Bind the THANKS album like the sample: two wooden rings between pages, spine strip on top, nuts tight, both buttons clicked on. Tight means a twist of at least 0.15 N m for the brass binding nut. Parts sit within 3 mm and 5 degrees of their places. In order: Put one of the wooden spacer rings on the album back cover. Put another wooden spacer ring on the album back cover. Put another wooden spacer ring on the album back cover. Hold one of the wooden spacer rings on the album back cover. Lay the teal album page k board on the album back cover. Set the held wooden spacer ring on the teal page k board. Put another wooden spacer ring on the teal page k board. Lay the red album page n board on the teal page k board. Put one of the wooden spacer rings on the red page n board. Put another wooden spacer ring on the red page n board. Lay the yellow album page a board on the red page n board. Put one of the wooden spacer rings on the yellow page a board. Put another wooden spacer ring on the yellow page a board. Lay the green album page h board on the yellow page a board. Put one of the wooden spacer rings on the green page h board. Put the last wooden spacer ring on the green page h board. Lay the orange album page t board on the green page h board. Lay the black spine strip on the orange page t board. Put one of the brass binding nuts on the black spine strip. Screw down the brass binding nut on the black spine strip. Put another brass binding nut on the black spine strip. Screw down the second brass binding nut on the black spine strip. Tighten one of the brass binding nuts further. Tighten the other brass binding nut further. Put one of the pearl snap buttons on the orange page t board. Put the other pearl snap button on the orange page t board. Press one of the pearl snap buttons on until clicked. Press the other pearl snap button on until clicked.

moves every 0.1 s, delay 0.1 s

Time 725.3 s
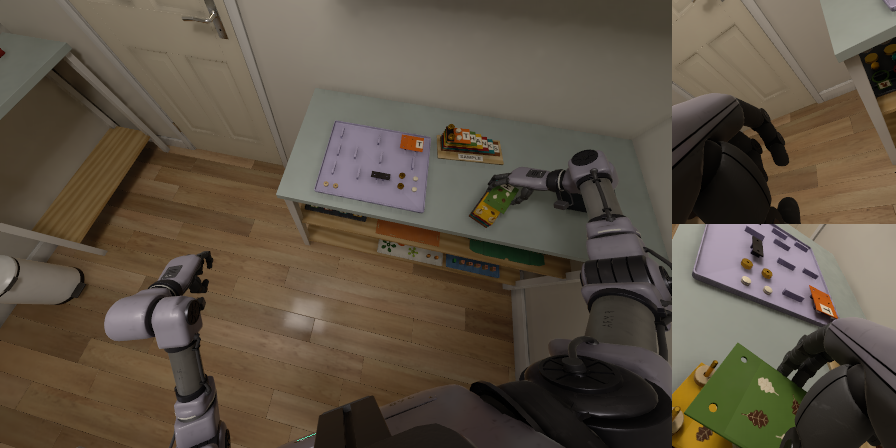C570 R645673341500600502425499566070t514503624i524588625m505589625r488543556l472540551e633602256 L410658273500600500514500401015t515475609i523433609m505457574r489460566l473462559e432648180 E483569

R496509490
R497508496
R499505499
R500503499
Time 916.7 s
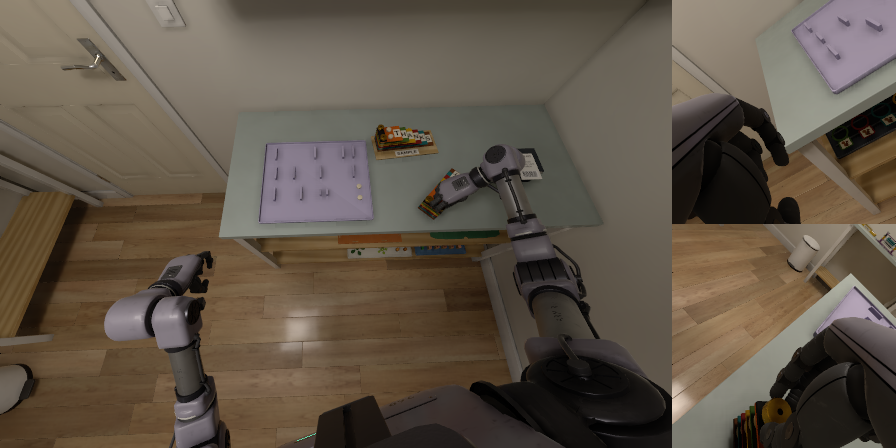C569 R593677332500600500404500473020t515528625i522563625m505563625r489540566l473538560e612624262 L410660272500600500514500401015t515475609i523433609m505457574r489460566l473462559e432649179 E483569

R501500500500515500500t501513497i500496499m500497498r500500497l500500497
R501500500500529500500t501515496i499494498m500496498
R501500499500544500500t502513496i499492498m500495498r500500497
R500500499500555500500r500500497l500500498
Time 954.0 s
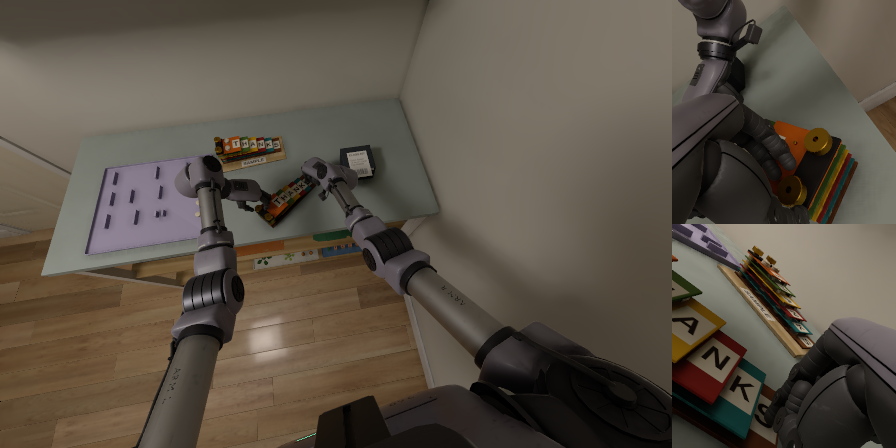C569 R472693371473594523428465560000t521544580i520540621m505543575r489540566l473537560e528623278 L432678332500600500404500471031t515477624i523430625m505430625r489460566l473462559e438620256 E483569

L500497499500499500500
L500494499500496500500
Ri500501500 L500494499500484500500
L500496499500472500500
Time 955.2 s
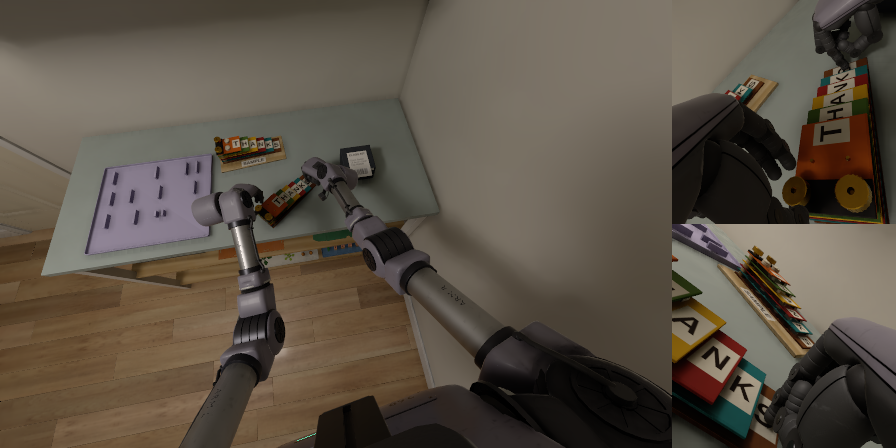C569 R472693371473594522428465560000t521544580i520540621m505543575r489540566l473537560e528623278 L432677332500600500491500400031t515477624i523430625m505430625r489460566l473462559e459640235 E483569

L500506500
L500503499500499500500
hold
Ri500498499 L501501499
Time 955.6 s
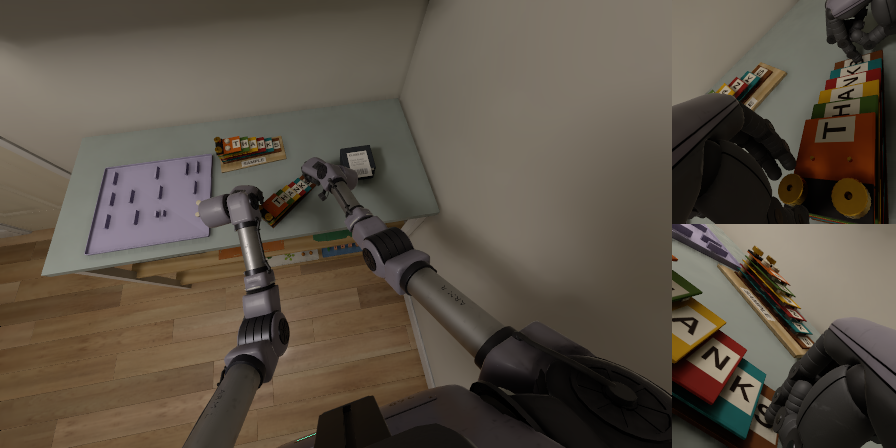C569 R472693371473594523428465560000t521544580i520540621m505543575r489540566l473537560e528623278 L432678332500600500495500400031t515477624i523430625m505430625r489460566l473462559e459641235 E483569

Ri500497499
hold
hold
Ri500497498 L501501499
hold
Ri500497499
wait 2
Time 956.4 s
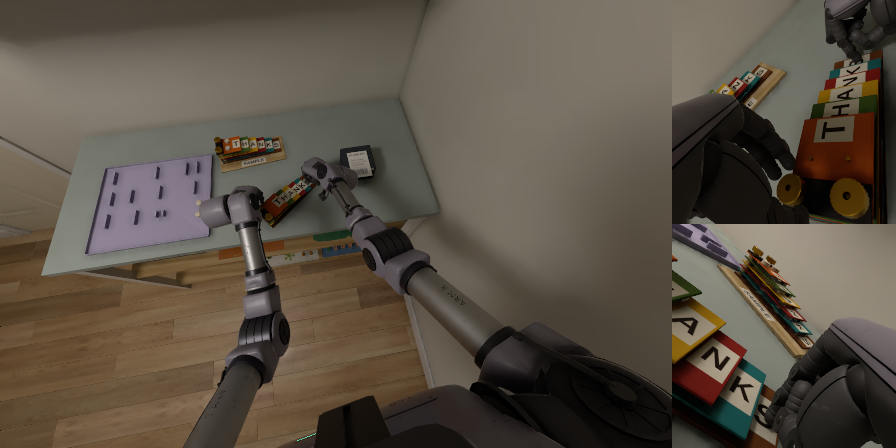C569 R472693371473594523428465560000t521544580i520539621m505543575r489540566l473537560e528623278 L432678332500600500494500400031t515477624i523430625m505430625r489460566l473462559e460641235 E483569

Ri500497498 Lt500498500i500503500m500502500
L501501500500501500500t500497500i500504500m500504500
Ri500498498 Li500504500
Ri500499500 Lt500497500i500504500m500504500
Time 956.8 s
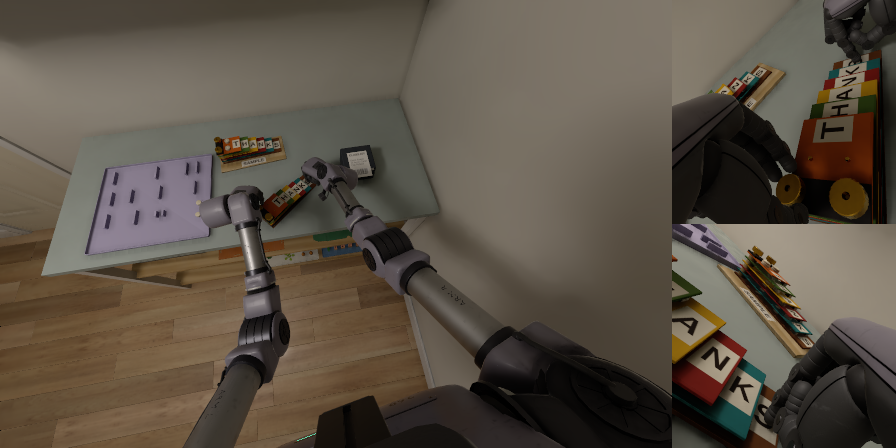C569 R472693371473594523428465560000t521544580i520539621m505543575r489540566l473537560e528623278 L432678333500600500494500400026t515474624i522434625m505433625r489460566l473462559e460640235 E483569

L500501499500501500500i500504500m500504500
Ri500499500 Lt500498500i500504500m500504500
Ri500499499 Lt500497500i500505500m500504500
Rt500501500i500500499 L500500499500502500500t500497501i500499500m500499500
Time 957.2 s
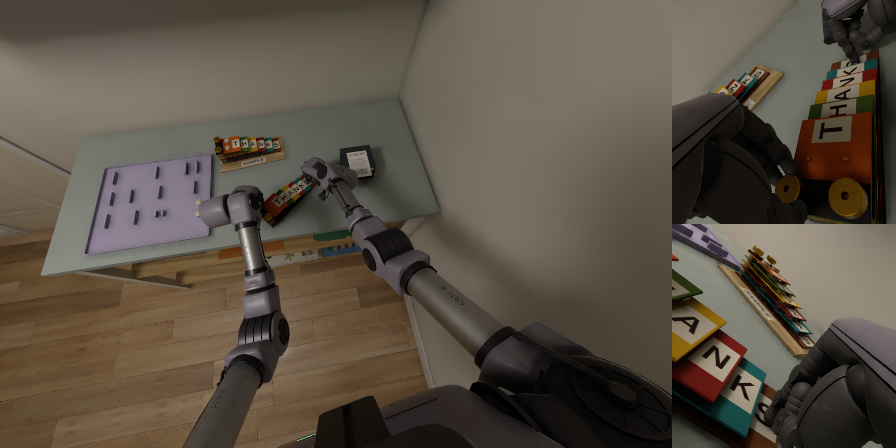C569 R472693371473594522428465560000t521543581i520540622m505543575r489540566l473537560e528623278 L432678333500600500493500400020t515472624i522437626m505437625r489460566l473462559e459640235 E483569

Ri500501500 L500500499500512500500t501495499i500503499m500503499
Ri500502500 L500501499500522500500t502479493i499512496m500511495r500500498l500500498
L499501499500531500500t504466484i498520492m500518491r500500497
Ri500502501 L500500499500538500500t504462481i498521491m500520490l500500497
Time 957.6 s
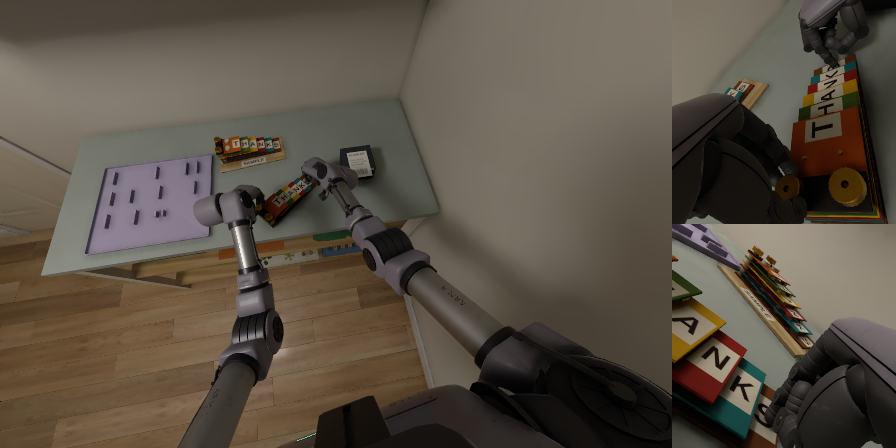C569 R472693371473594523428465560000t521544580i520541621m505543575r489540566l473537560e528623278 L432679332500600500460500408014t517468623i522440625m505438624r489460563l473462557e453639237 E483569

L499500499499540500500t503462481i498521491m500520490r500500497
L499500500499540500500t502464482r500500497l500500498
Ri500501500 L500500500500540499500l500500498
Ri500501500 L500499499500540499500t501463481m500519491r500499497l500500498
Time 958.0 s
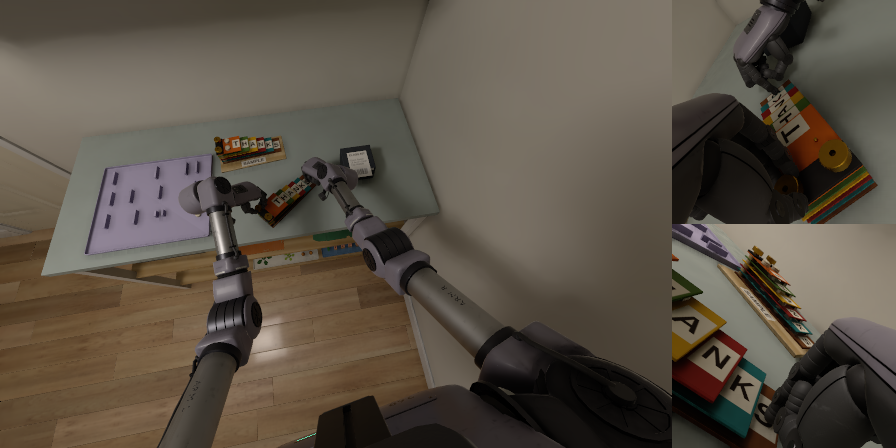C569 R472693371473594523428465560000t521544580i520541621m505543575r489540566l473537560e528623278 L432679332499600500421500438013t519468623i522440625m505440624r489460560l473462555e442631246 E483569

Ri500499500 L500499499500534499500
Ri500500501 L500499499500524500500t499463481r500499497l500499498
Ri500499500 L500500499500514500500
L501500500
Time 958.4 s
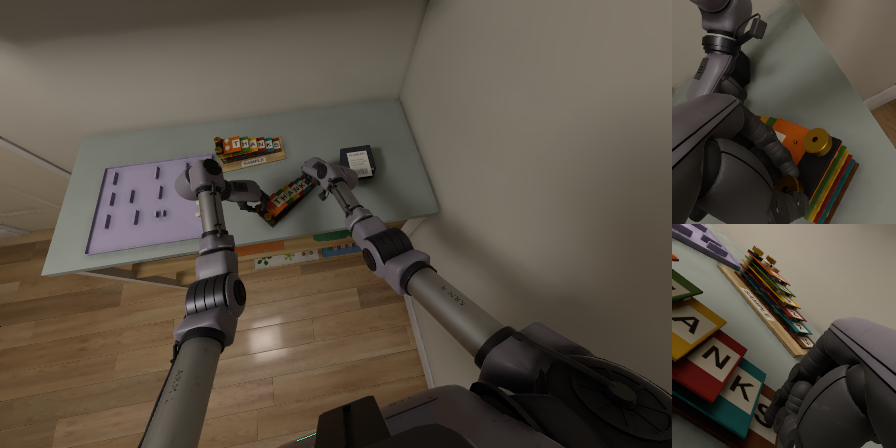C569 R472693371473594523428465560000t521544580i520540622m505543575r489540566l473537560e528623278 L432679332500600501405500470013t518468623i522440625m505440624r488458557l473461553e438621255 E483569

Ri500499499 Lt499463481r500499499l500499499
Ri500501500
Lt498471487i499515494m500514493
Lt499490497i500505498m500505498
Lt501500500i500499500m500499500r500501501l500501501
Lt501500500
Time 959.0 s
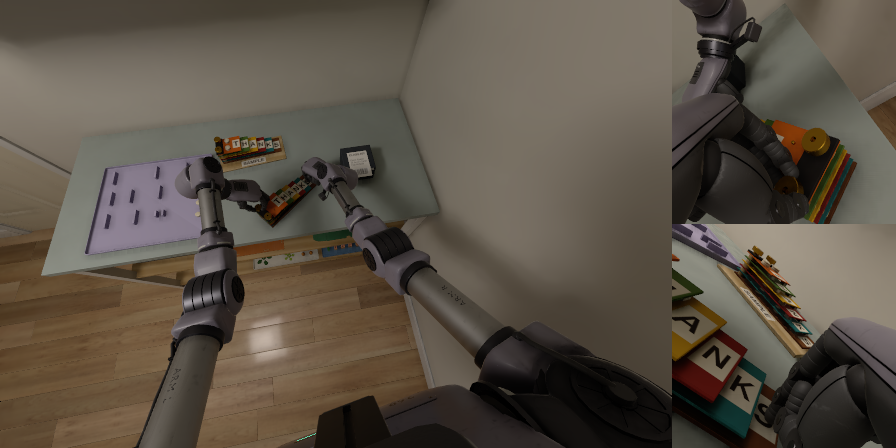C569 R472693371473594523428465560000t521544580i520541621m505543575r489540566l473537560e528623278 L432679332500600500404500471015t518470624i522440625m505439625r488457556l472461552e438620255 E483569

Ri500499500 Lt500500499i500499500m500499500
L500500499t499500499i500499500m500499500
Lt499501500i500497500m500497500
Ri500499499 Lt498505500i501493500m500493500r500501502l500500502
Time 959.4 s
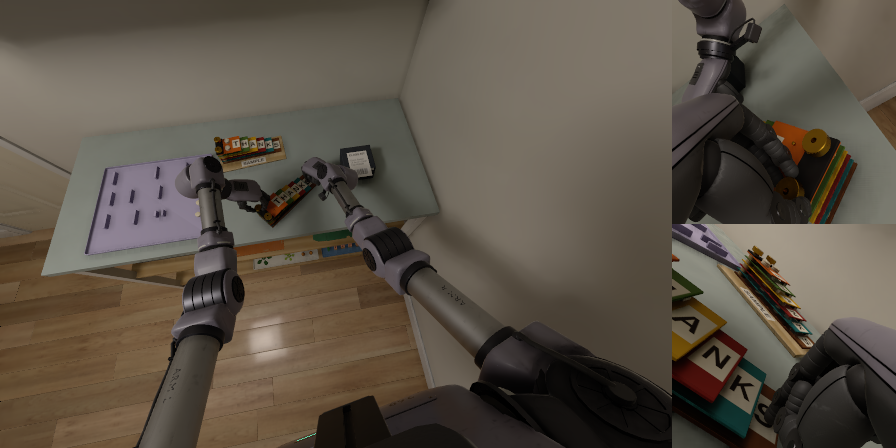C569 R472693371473594523428465560000t521544580i520540621m505543575r489540566l473537560e528623278 L432678332500600500404500471020t519472624i522438625m505437625r488458557l473461553e438620255 E483569

Lt497506500i501493500r500501505l500501504
Lt497504500r500501506l500501505
Ri500499500 Lt498501501r500501506l500501504
Li500499501l500500503
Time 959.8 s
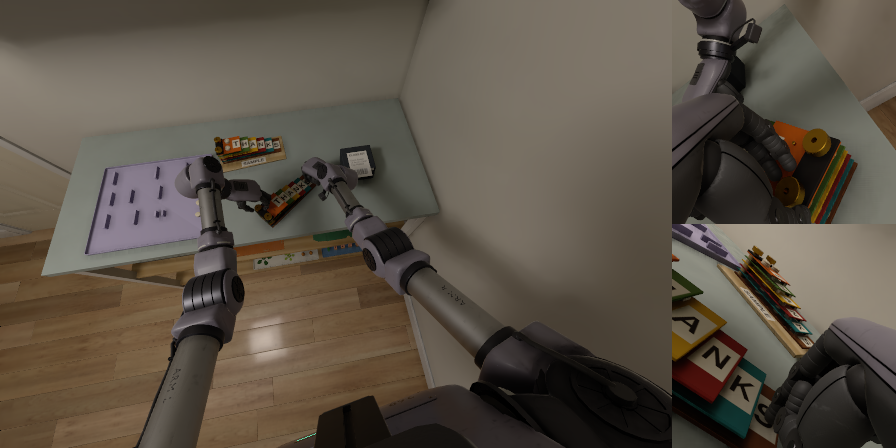C569 R472693371473594523428465560000t521544580i520540621m505543575r489540566l473537560e528623278 L432678332500600500404500471031t515477624i522431625m505431625r489460563l473463558e438620255 E483569

Ri500499499 L500500499
Ri500499499 Lr500500501
hold
hold
L500497500500499500500
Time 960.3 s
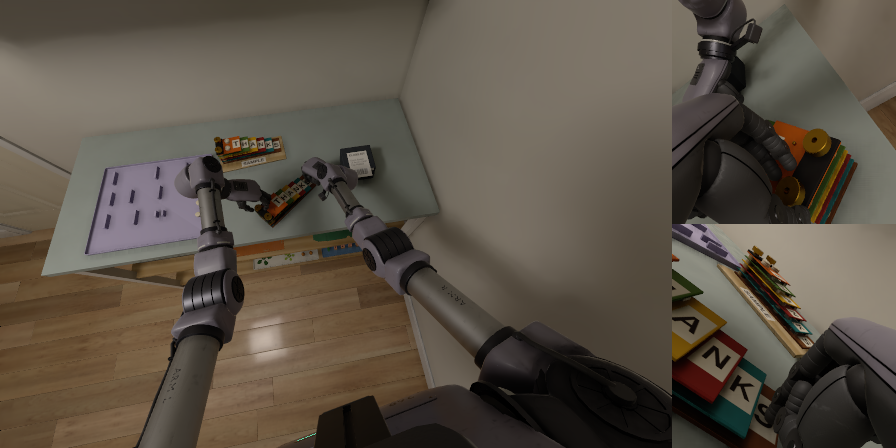C569 R472693371473594523428465560000t521544580i520541621m505543575r489540566l473537560e528623278 L432678332500600500404500471031t515477625i522430626m505431625r489460566l473462559e438620255 E483569

Ri500498499 L499494500500496500500
Ri500497499 L499493500500485500500
L500495499500472500500
Ri500497499 L501498499500461500500
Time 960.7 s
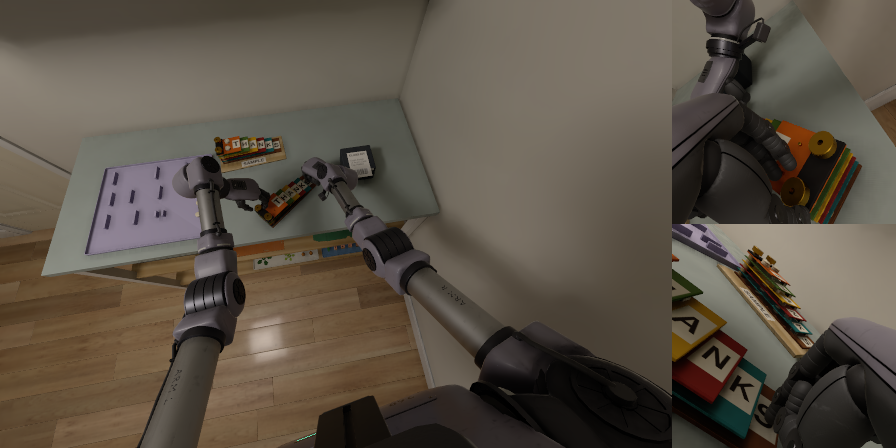C569 R472693371473594523428465560000t521544580i520540621m505543575r489540566l473537560e528623278 L431676333500600500409500458031t515477625i522430626m505431625r489460566l473462559e440627250 E483569

L501500499500455500500
L501501499500454500500
Ri500498499 L501501500500454500500
L501502500500457500500
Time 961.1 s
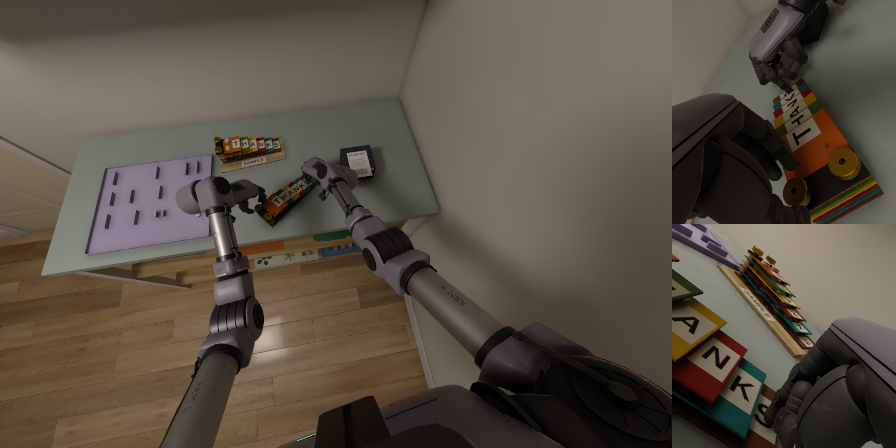C569 R472693371473594523428465560000t521544580i520540621m505543575r489540566l473537560e528623278 L431676333500600500458500409031t515477625i522430626m505431625r489460566l473462559e450638239 E483569

Ri500499499 L501503500500464500500
Ri500499499 L501506499500476500500
Ri500500499 L501509499500488501500
L500507500
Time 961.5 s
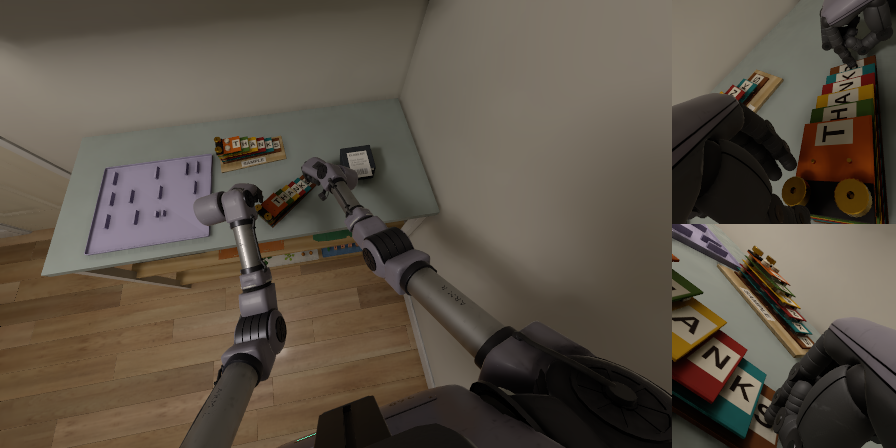C569 R472693371473594523428465560000t521544580i520540621m505543575r489540566l473537560e528623278 L432677333501600500493500400031t515477625i522430626m505431625r489460566l473462559e459640236 E483569

Ri500499500
Ri500499500 L501501500500500500500
Ri500498500
Ri500498499 Lt500497500i500504500m500501501
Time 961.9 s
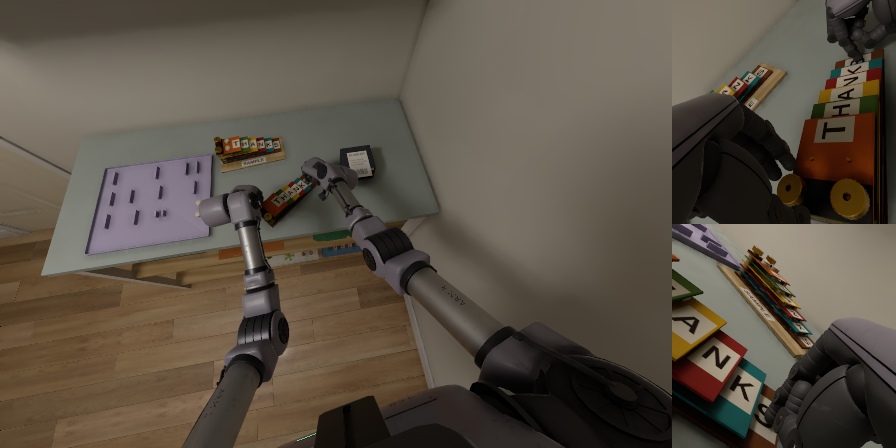C569 R472693371473594523428465560000t521544580i520540621m505543575r489540566l473537560e528623278 L432678333500600500494500400031t515477625i522430626m505431625r489460566l473462559e459640236 E483569

Lt500494500i499507500m500504501
L500501499500501500500
Ri500499499 Lt500494500i499507500m500506500
Lt500495500m500506500
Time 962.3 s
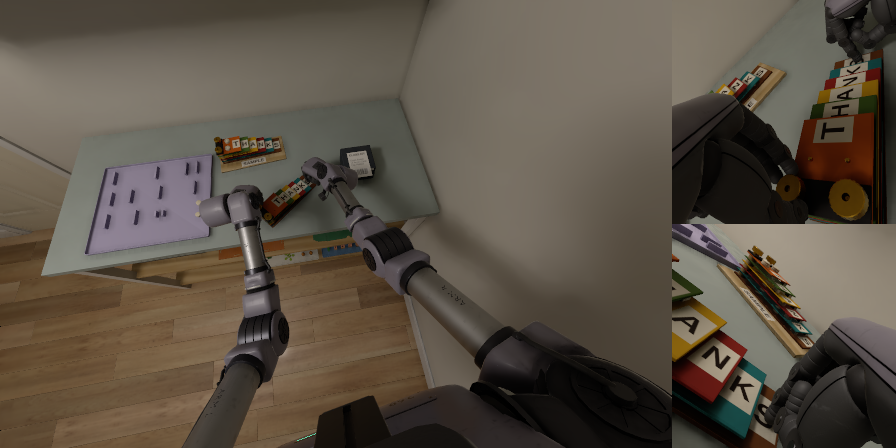C569 R472693371473594523428465560000t521544580i520540621m505543575r489540566l473537560e528623278 L432678333500600500494500400021t515471625i522437626m505435626r489460566l473462559e459640236 E483569

Lt500500499i500502499m500506499
Ri500498499 L500501499500501500500t500491498i499508498m500504498
Lt502474491i499515495m500511495r500499498l500500498
Ri500497499 L500501499500503500500t504462483i498522491m500516491r500500497
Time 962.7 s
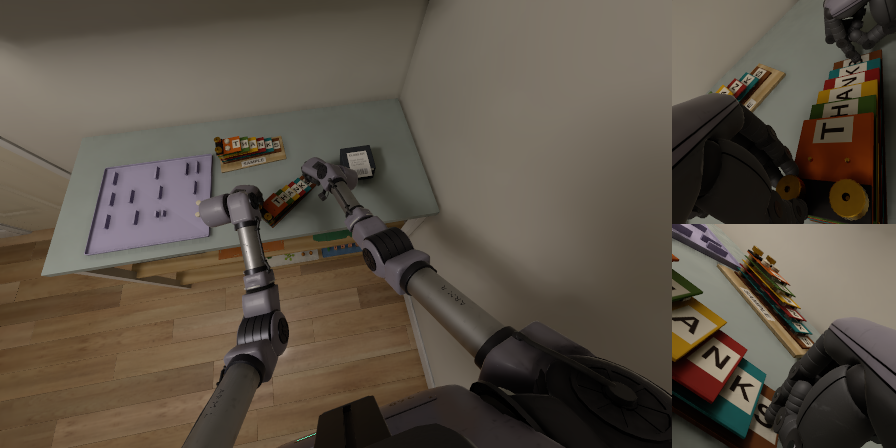C569 R472693371473594523428465560000t521544580i520540621m505543575r489540566l473537560e528623278 L432678333500600500493500400017t515470625i522439626m505438625r489460565l473462559e459640236 E483569

L500500499500512500500t504468487i499518493m500514493r500500497l500500497
L500500499500523500500r500500497
Ri500497498 L500500499499536500500t504468486i498519493r500500497l500500498
L500500499499544500500t503464483i498521491m500516492r500500497l500500498
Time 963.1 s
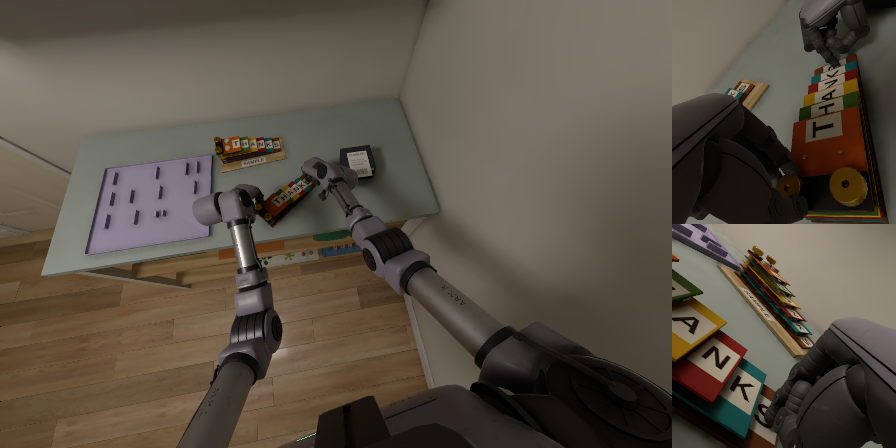C569 R472693371473594523428465560000t521544580i520540621m505543575r489540566l473537560e528623278 L432679333499600500464500407014t517468624i522440626m505439625r489460561l473462556e452639238 E483569

L500500499500538499500t502461480i498522490m500518491r500499497l500500498
L500500499500526499500t501460479i498523489m500519490r500499497l500499498
L501500499500519499500l500499498
Ri500497499 L500500499500518500500t500461479r500499498l500499498
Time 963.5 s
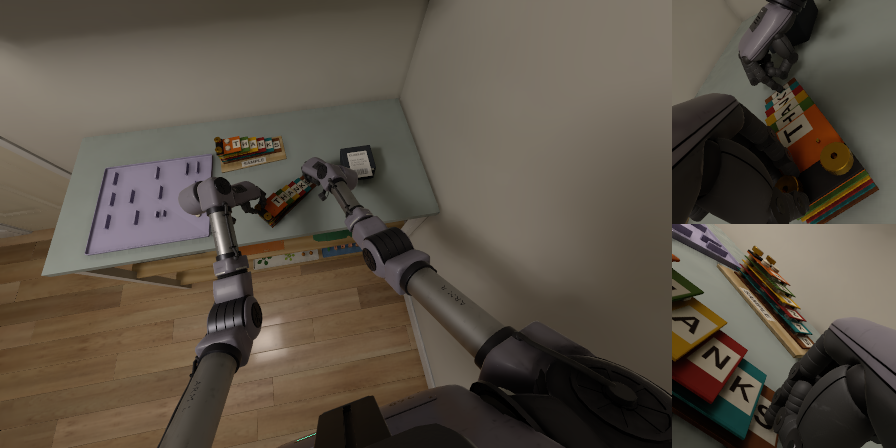C569 R472693371473594523428465560000t521544580i520540621m505543575r489540566l473537560e528623278 L432679333500600500429500430013t519468624i522440625m505439625r488459558l473462553e444633244 E483569

L500500499500518500500
L500500499500518500500
Ri500497498 L500500499500519500500t499461479i498523490r500499499l500499499
L500500500500519500500i499516493m500521489
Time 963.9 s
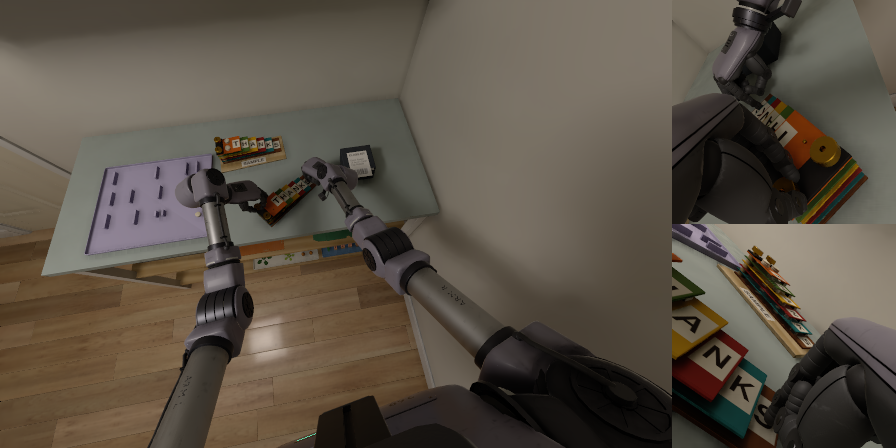C569 R472693371473594523428465560000t521544580i520539621m505543575r489540566l473537560e528623278 L432679333500600501412500453000t513453619i521449622m505448621r488458556l472461552e440627250 E483569

L500500500499513500500t506473485i499515494m500511495l500499499
Ri500498499 L500500499i499516493m500511495
Ri500498499 Lt502511505i500495502m500492504r500503510l501502508
Lt501508505i500499502m500492504
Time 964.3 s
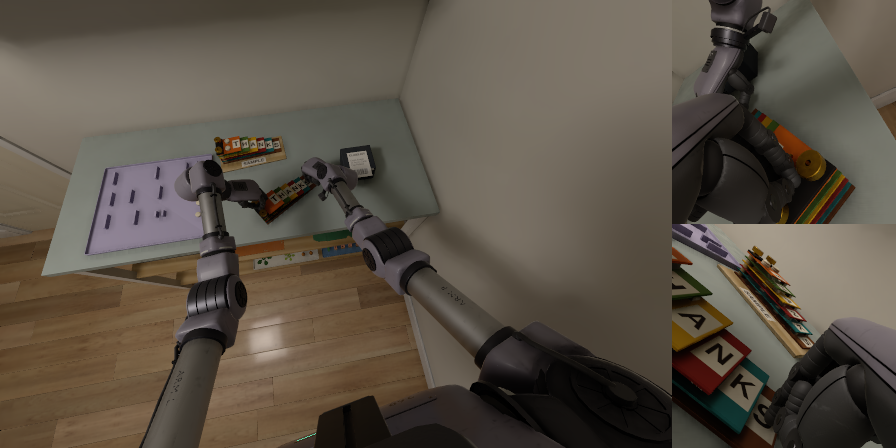C569 R472693371473594523428465560000t521544580i520539621m505543575r489540566l473537560e528623278 L431678333500600500408500461000t514454620i521448624m505447622r488458558l473461553e439623253 E483569

Lt501504504i500501501
R501501499500500500500 Li500503501r500500503
Lt501497500i500502500m500501500
Lt503482492i499510496m500510496r500499499l500500499
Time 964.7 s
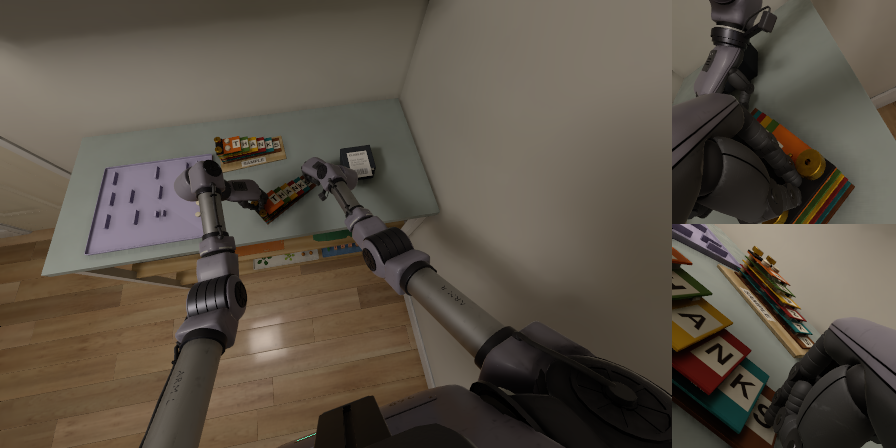C569 R472693371473594523428465560000t521544580i520538620m505543575r489540566l473537560e528623278 L431678333500600500408500460000t515459624i521448626m505441625r489460566l473462559e439623253 E483569

Lt505467482i499518491m500518491r500500497l500500497
Lt506462476i498522488m500519489r500500497
L500500500t506467479i498521489m500513492r500500497l500500498
L500496500t505476486i499516492m500509495r500500497l500500498
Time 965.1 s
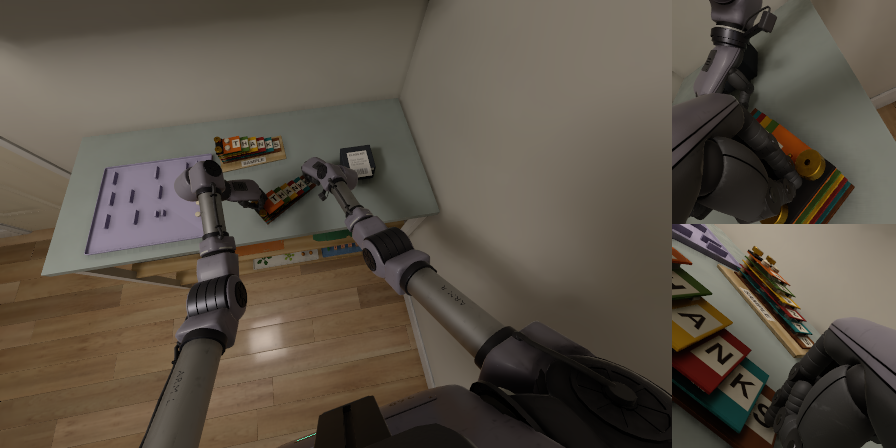C569 R472693371473594523428465560000t521544580i520538620m505543575r489540566l473537560e528623278 L431678333500600500408500460000t513452621i521449625m505448622r489460562l473462556e439623253 E483569

L500490499t504484491i499511495m500505498r500500497l500500498
L500486499t502492496i499507498m500501500r500500497l500500498
L500486500t501501499i500502499m500497502r500499497l500499498
Ri500499500 L500490500t500504500i500501500m500495502r500499497l500499498
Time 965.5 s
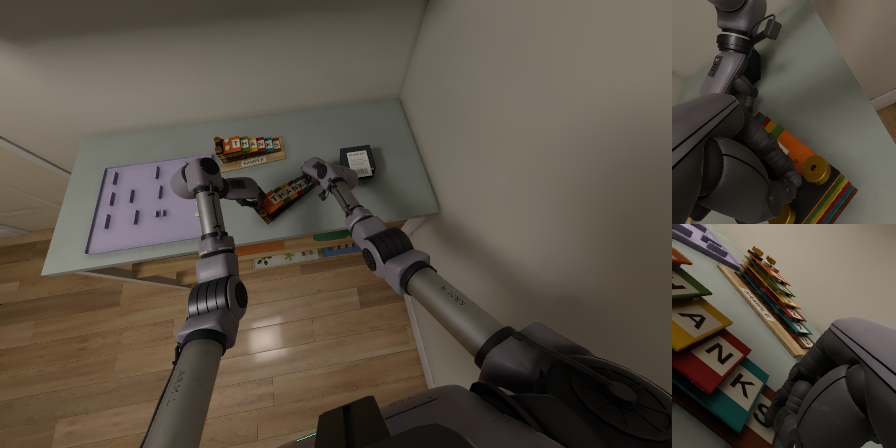C569 R472693371473594523428465560000t521544580i520538620m505543575r489540566l473537560e528623278 L431674333500600500408500460000t514455622i521448626m505447623r489460559l473462554e439624253 E483569

hold
Lr500499500l500499500
Lt502491497i500505498m500504499r500500502l500500501
Lt501507502i500499501m500500501r500501509l500501507
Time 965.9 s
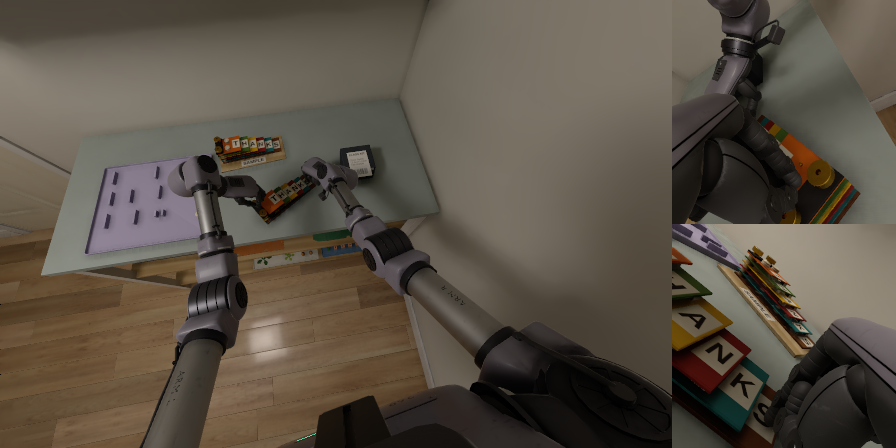C569 R472693371473594523428465560000t521544580i520538621m505543575r489540566l473537560e528623278 L431673333500600500408500460000t513457622i521448626m505444625r488458558l473461553e439624253 E483569

Ri500500499 Lt501505502m500503501
Ri500501500 Lm500503501
Ri500502501 L500499501i500501500m500505500
Lt500499501
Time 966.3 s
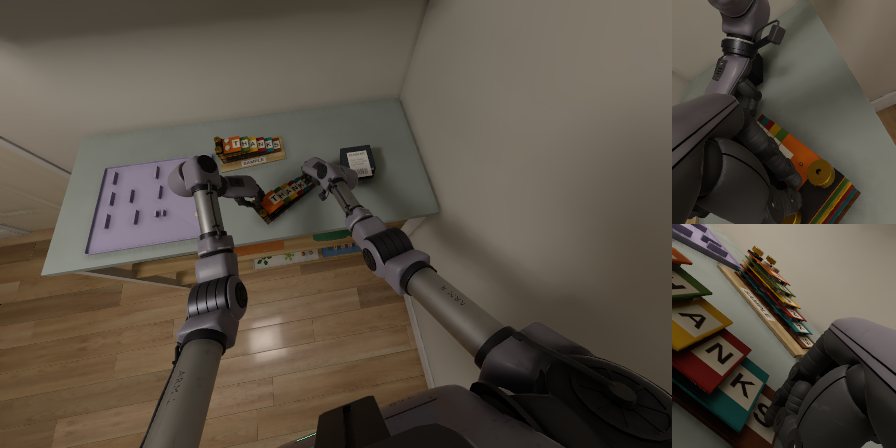C569 R472693371473594523428465560000t521544580i520539621m505543575r489540566l473537560e528623278 L431672333500600500408500460000t514462624i521448626m505448626r489460566l473462559e439624253 E483569

hold
Ri500502501 Lt500498500i500501499
Lt501496500
Ri500503501 L500501500500498500500
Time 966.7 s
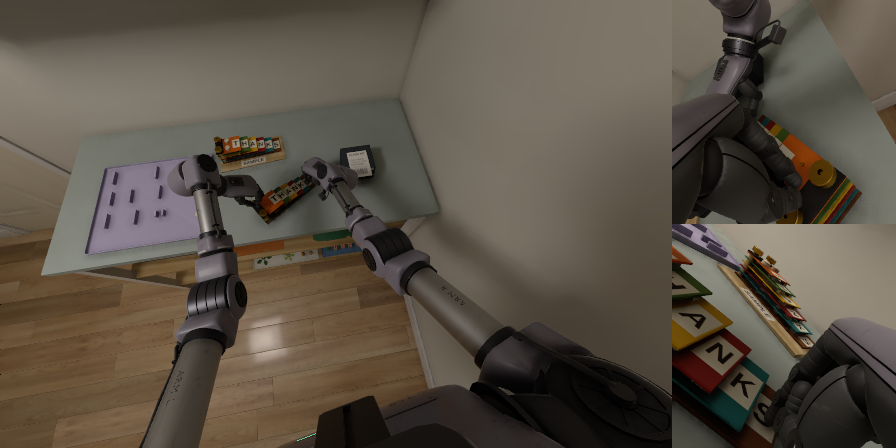C569 R472693371473594523428465560000t521544580i520539621m505543575r489540566l473537560e528623278 L431672333500600500408500460000t514461624i521449625m505449625r489460566l473462559e439623253 E483569

R499502500 L499501501500493500500t501503501i500495501m500494501
R499504500 L498501502500487500500t500512500i501486501m500486500
R500505500 L497502503500481500500t500516500i502483500m500483500
R501506499 L497503503500477500500m500487499
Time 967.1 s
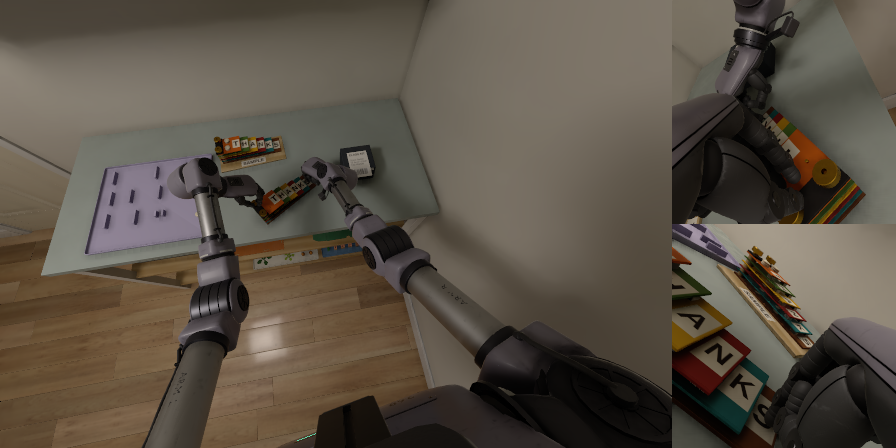C569 R471694372473594523428465560000t521544580i520537619m505543575r489540566l473537560e528622279 L430673334500600500416500446017t515469625i522437626m505437626r489460566l473462559e440627250 E483569

L497503503500476500500
L497502504500475500500
R502506497 L497502504500475500500
L497503504501475500500
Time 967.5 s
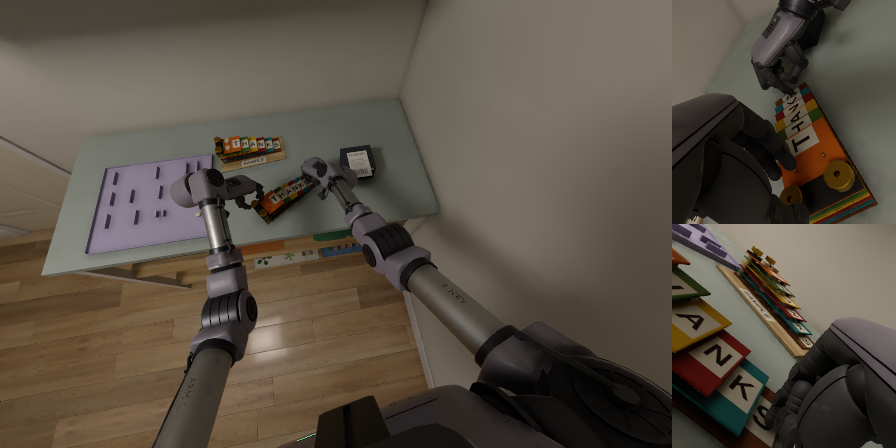C569 R471694372473594522428465560000t521544580i520537619m505543575r489540566l473537560e528621280 L429673336500600499440500420031t515476625i523430626m505430625r489460566l473462559e444633245 E483569

L497503504501476500500
L497502503500478501500
L498501502500484501500
L499501501500490500500
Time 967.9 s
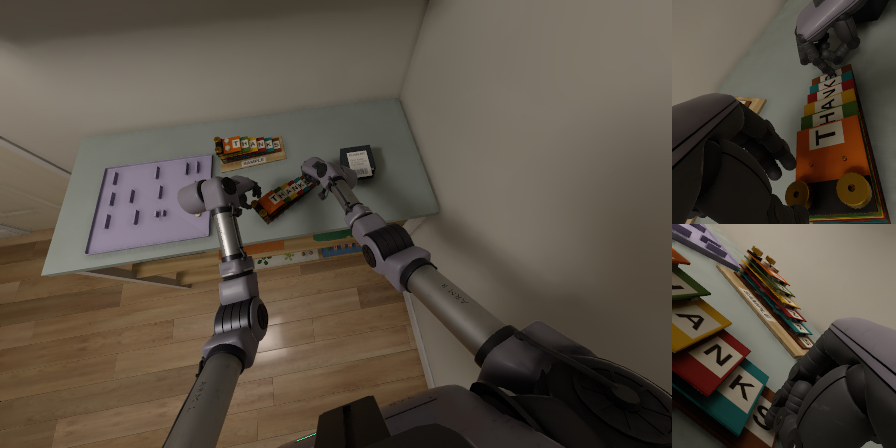C569 R471694372473594522428465560000t521544580i520537619m505543575r489540566l473537560e528621280 L428674337500600500466500406031t515476625i523430626m505430625r489460566l473462559e449636242 E483569

L499501501500494500500
L500501500500496500500
hold
hold
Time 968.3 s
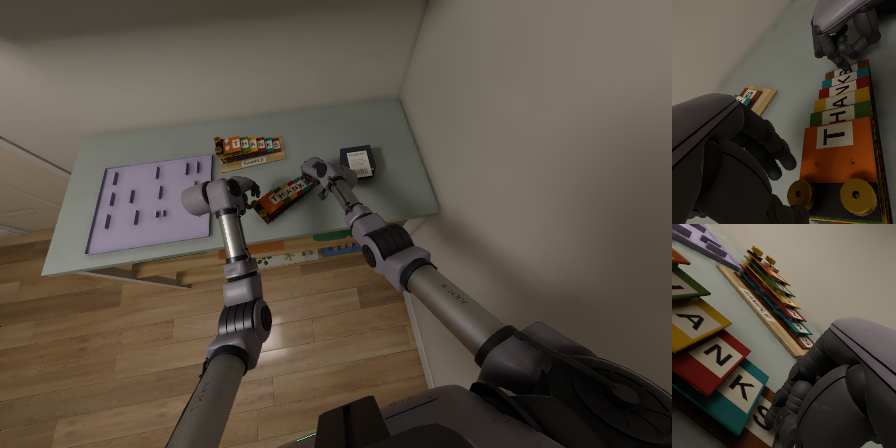C569 R471694372473594522428465560000t521544580i520537619m505543575r489540566l473537560e528622280 L428675337500600500473500404031t515476625i523430626m505430625r489460566l473462559e450636242 E483569

hold
L501507499
L501512499
L501511499
L500505499
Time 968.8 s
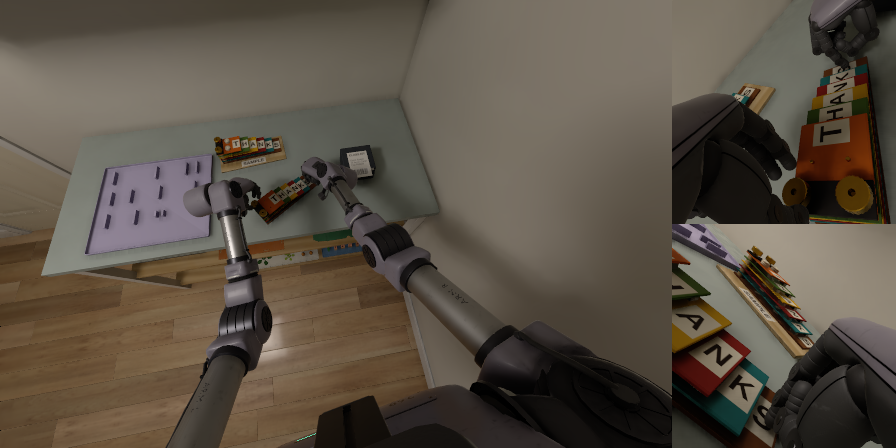C569 R471694372473594522428465560000t521544580i520537619m505543575r489540566l473537560e528622280 L428678337500600500473500404031t515476625i523430626m505430625r489460566l473462559e450636241 E483569

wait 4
L501500499
hold
hold
hold
